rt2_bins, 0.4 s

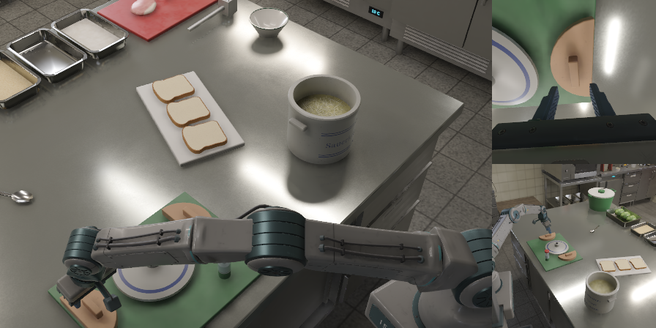R 653 -458 90, 7 -28 -96, 97 25 0, 48. Base. Camera 727 280 1159, -37 -59 -71, -85 53 0

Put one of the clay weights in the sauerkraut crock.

0 127 130 102 131 129 128 145 128 128 128
